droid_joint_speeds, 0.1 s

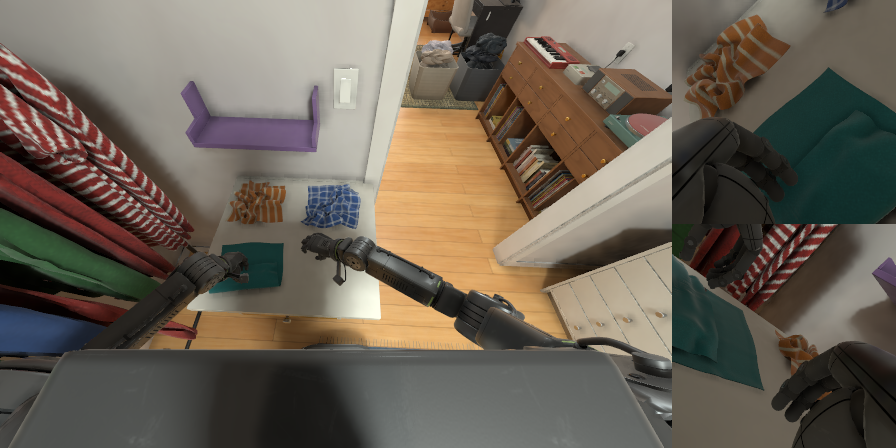R joints 23 20 -62 89 40 -26 -13, 434 88 887, 16 30 -94, 44 83 34, 30, tips 13 18 104, 18 61 105, 3 61 105, -11 61 103, -23 62 91. L joints -14 49 -20 118 19 -62 42, 366 295 887, -17 -1 -99, -98 -5 17, 28, tips 12 -18 104, 19 -61 106, 3 -58 105, -11 -59 102, -24 -59 92. Torso joints 888. Base. Head 0 57. Camera 130 18 1547, 54 -1 -84, 0 -100 1

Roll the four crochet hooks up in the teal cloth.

[0.00, 0.00, 0.00, 0.00, -0.01, 0.00, 0.00, 0.62, 0.000, 0.000, 0.000, 0.000, 0.000, 0.000, 0.000, 0.000, 0.000, 0.000, 0.000, 0.000, 0.000, 0.000, 0.000, 0.77, -0.18, -0.29, -0.47, 0.63, -0.70, -0.35, 0.61, 0.000, 0.000, 0.000, 0.000, 0.000, 0.000, 0.000, 0.000, 0.000, 0.000, 0.000, 0.000, 0.000, 0.000, 0.000, 0.000, 0.000, 0.000, 0.00, 0.00, 0.00]
